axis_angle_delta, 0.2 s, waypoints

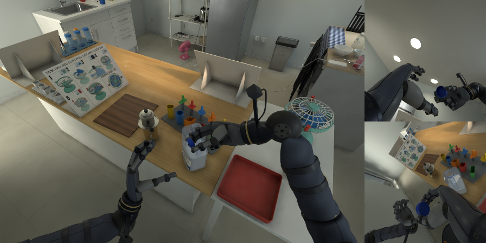R 428 22 1224, -48 82 -33, 83 29 -47, 33, tips 15 22 124, 24 70 125, 6 70 125, -10 43 56, -22 42 51. L 382 103 1194, 56 -77 30, -28 -52 -81, 96, tips 15 11 123, 22 -104 125, 4 -105 126, -13 -91 123, -27 -80 111. Base. Head 8 46. Camera 130 11 1623, 69 10 -72, 14 -99 0

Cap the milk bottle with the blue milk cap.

right position: 0.0 0.0 0.0; gripper: 1.9; thumb: 0.2 2.9 -0.9; index: -0.2 -1.6 -0.5; middle: 0.0 -1.4 -0.5; ring: 0.0 -0.1 0.0; little: 0.0 0.0 0.0
left position: 0.0 0.0 0.0; thumb: 0.0 0.1 0.0; index: 0.0 -0.2 0.0; middle: 0.0 -0.1 0.0; ring: 0.0 -1.5 -0.2; little: -0.2 -2.1 -0.6
base: 0.0 0.0 0.0
head: 0.1 0.1
